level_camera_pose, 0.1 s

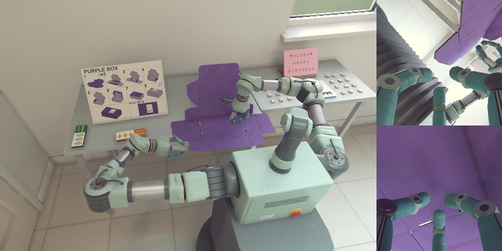R 244 884 897, -6 100 2, 75 3 66, 21, tips 0 -23 147, 14 8 146, -14 8 147. L -39 879 702, 83 48 28, -15 -29 95, 26, tips 0 24 146, 17 -9 145, -17 -10 145. Base. Camera 1724, -1 72 70, 100 2 0
R561721474494600502575503566021t500500500i500500500m500500500 L490720425583548528485471595026t500500500i500500500m500500500 B500500500

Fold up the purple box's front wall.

R556726477494600503574503567012t500502499i495497498m505498498 L497721425583549528485470594034t500501502i505497502m495497502
